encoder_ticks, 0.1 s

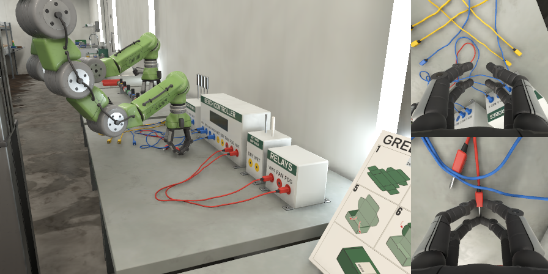R joints -27 14 12 84 123 144 151, 481 8 17, 0 0 -100, 100 -2 0, 7, tips 18 -11 146, 18 12 146, -18 6 144, -18 -5 144. L joints 24 -14 85 43 64 -152 -93, 468 374 146, 0 0 -100, 67 74 0, 23, tips 18 19 147, 18 -19 147, -18 -19 147, -18 19 146. Torso joints 753. Base. Camera 117 -1219 454, 34 89 -29, 93 -36 0
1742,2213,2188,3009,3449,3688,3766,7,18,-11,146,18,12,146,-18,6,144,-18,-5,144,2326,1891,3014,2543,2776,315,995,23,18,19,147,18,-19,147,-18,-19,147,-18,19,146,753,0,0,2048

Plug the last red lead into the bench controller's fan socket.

1786,2183,2207,3026,3436,3704,3692,0,18,2,140,18,-7,137,-18,-6,138,-18,7,138,2326,1891,3013,2543,2775,315,994,23,18,20,147,18,-19,146,-18,-19,147,-18,19,146,753,0,0,2048
